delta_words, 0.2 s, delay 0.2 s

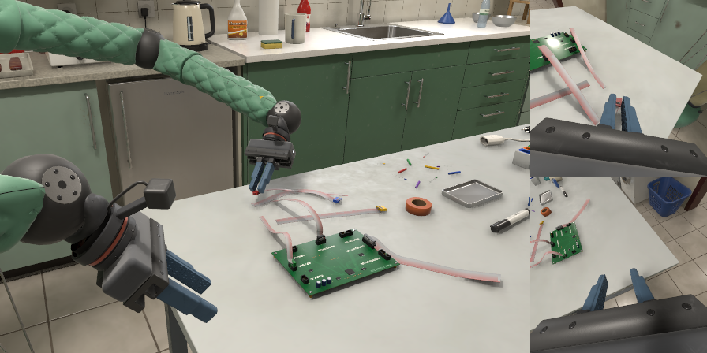R -71 368 435, 68 71 17, 24 0 -97, 41. L -12 493 969, -31 54 -78, -90 9 42, 11. Camera 536, 0 43 90, 100 -1 0

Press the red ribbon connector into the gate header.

R right 0 L left 1 up 3 near 5 tipaway 1 ccw 2 tipright 1 close 11
